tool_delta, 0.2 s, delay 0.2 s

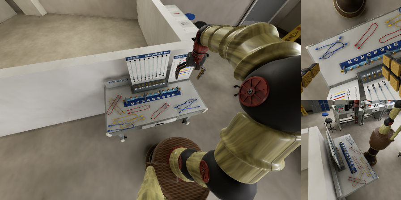R 252 523 478, 0 100 0, -100 0 10, 132. Base. Camera 1092, 0 87 50, 100 0 0

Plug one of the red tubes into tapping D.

R495500502500501500500 B553501597
